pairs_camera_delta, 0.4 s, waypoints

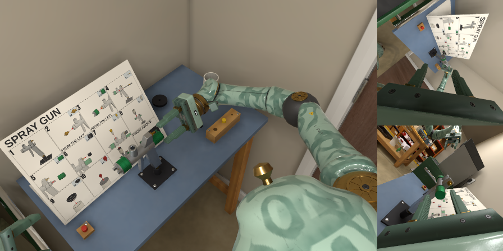R -68 18 929, -68 58 -44, -31 -78 -55, 48. L -272 201 583, 17 -18 97, -19 -97 -15, 60. Base. Camera 905, 0 -63 -78

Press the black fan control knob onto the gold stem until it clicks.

R: position x=+46 y=-44 z=+9 rotation rx=+23.5 ry=-14.9 rz=+2.2 | L: position x=+0 y=+0 z=+0 | base forward=+0 left=+0 turn_left=+0.0
